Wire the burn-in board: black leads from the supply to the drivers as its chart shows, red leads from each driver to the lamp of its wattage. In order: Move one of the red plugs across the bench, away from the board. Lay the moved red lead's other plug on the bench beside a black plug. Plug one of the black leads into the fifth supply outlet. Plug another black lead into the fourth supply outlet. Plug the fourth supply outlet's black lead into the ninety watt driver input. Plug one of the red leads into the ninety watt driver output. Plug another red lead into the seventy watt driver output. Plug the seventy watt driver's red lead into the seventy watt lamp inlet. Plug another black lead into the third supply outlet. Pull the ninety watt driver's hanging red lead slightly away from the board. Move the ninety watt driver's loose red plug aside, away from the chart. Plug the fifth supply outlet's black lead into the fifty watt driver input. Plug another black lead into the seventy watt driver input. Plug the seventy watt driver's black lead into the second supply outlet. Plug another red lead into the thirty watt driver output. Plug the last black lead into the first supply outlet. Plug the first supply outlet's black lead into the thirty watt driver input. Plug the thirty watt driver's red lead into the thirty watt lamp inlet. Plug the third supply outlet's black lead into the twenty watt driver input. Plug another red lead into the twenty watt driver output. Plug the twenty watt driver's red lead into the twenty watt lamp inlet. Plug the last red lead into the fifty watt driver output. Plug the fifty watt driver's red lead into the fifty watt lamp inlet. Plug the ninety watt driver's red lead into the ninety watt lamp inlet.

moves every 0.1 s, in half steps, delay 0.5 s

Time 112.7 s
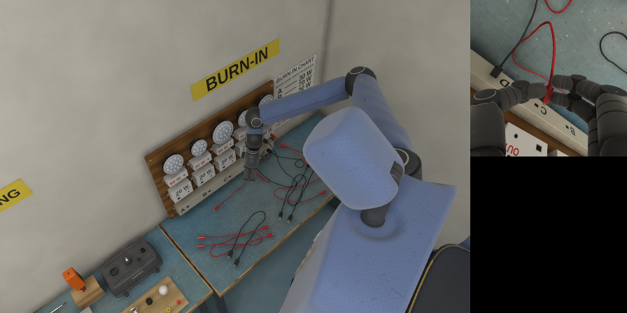C546 R496818525489599506475503403005t500485657i515513659m485513661e607695525

R509490554501518499500t500510495i500493497m500490495
R491496544t500508496i500494497m500491495
R484498531501504499500i500495498m500491496
R485498519
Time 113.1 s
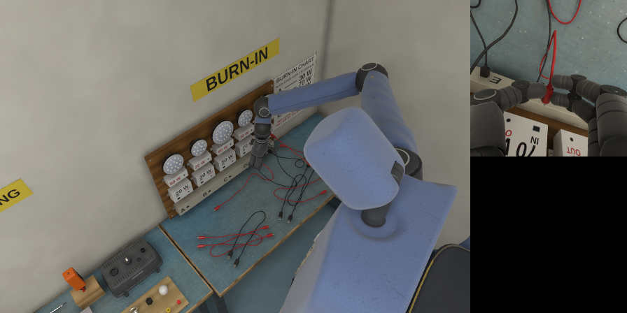C546 R507814542492599509443503418005t500485657i515513659m485513661e615692524

R492496509t500508496
R497496500
hold
hold
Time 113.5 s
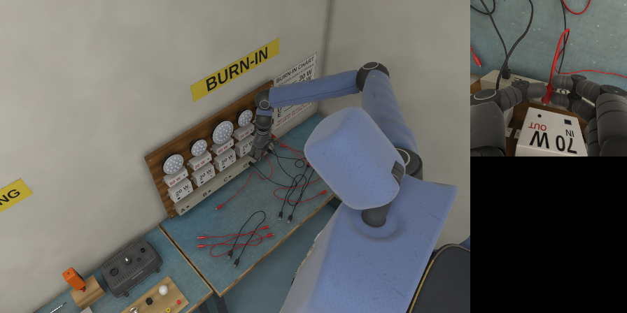C546 R506813551493599510438504422006t500485658i515513659m485513661e612692525

hold
hold
R499498496
hold
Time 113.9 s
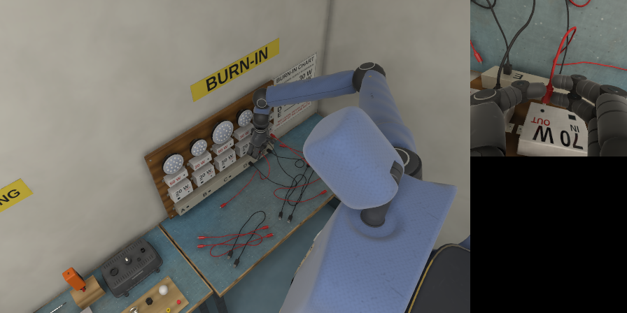C546 R505813552494599510438504422006t500485658i515513659m485513661e611692525

hold
hold
R497494503497500500500
R493494510496500499500
